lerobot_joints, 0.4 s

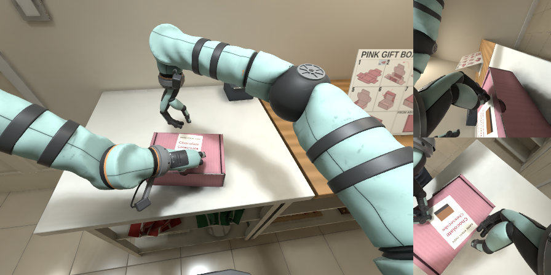R joints 106 21 -77 53 139 -113 13, 546 -4 981, -18 -56 -81, 12 80 -58, 17, tips 13 25 104, 18 56 105, 4 53 105. L joints 124 48 -122 131 -4 -37 103, 424 -26 945, 51 -24 -83, 0 96 -27, 0, tips 11 -42 102, 17 -40 105, 4 -42 105. Torso joints 203. Base. Head -8 38. Camera 169 -12 1323, 66 -11 -74, -14 -99 2
{"right_j1.pos": 106.4, "right_j2.pos": 21.5, "right_j3.pos": -76.7, "right_j4.pos": 53.2, "right_j5.pos": 138.9, "right_j6.pos": -112.6, "right_j7.pos": 12.7, "right_grip.pos": 21, "right_thumb_x.pos": 12.5, "right_thumb_y.pos": 25.1, "right_thumb_z.pos": 104.4, "right_index_x.pos": 18.2, "right_index_y.pos": 56.1, "right_index_z.pos": 105.0, "right_middle_x.pos": 3.6, "right_middle_y.pos": 53.3, "right_middle_z.pos": 105.2, "left_j1.pos": 124.4, "left_j2.pos": 48.1, "left_j3.pos": -122.1, "left_j4.pos": 131.3, "left_j5.pos": -3.7, "left_j6.pos": -36.7, "left_j7.pos": 102.6, "left_grip.pos": 0, "left_thumb_x.pos": 10.6, "left_thumb_y.pos": -41.7, "left_thumb_z.pos": 101.6, "left_index_x.pos": 16.9, "left_index_y.pos": -40.4, "left_index_z.pos": 104.6, "left_middle_x.pos": 3.5, "left_middle_y.pos": -41.9, "left_middle_z.pos": 104.6, "t1.pos": 203.0, "forward.pos": 0.0, "left.pos": 0.0, "turn_left.pos": 0.0, "pan.pos": -8.0, "tilt.pos": 37.7}

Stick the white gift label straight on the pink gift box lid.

{"right_j1.pos": 98.1, "right_j2.pos": 34.5, "right_j3.pos": -68.1, "right_j4.pos": 73.8, "right_j5.pos": 133.0, "right_j6.pos": -96.7, "right_j7.pos": 11.1, "right_grip.pos": 31, "right_thumb_x.pos": 12.5, "right_thumb_y.pos": 20.1, "right_thumb_z.pos": 104.5, "right_index_x.pos": 17.9, "right_index_y.pos": 58.9, "right_index_z.pos": 105.6, "right_middle_x.pos": 3.5, "right_middle_y.pos": 58.6, "right_middle_z.pos": 105.1, "left_j1.pos": 124.1, "left_j2.pos": 47.9, "left_j3.pos": -122.4, "left_j4.pos": 131.0, "left_j5.pos": -3.8, "left_j6.pos": -36.5, "left_j7.pos": 102.5, "left_grip.pos": 0, "left_thumb_x.pos": 15.9, "left_thumb_y.pos": -66.8, "left_thumb_z.pos": 85.0, "left_index_x.pos": 16.3, "left_index_y.pos": -20.9, "left_index_z.pos": 93.8, "left_middle_x.pos": 4.3, "left_middle_y.pos": -31.5, "left_middle_z.pos": 99.1, "t1.pos": 202.7, "forward.pos": 0.2, "left.pos": 0.0, "turn_left.pos": 0.0, "pan.pos": -8.1, "tilt.pos": 37.6}
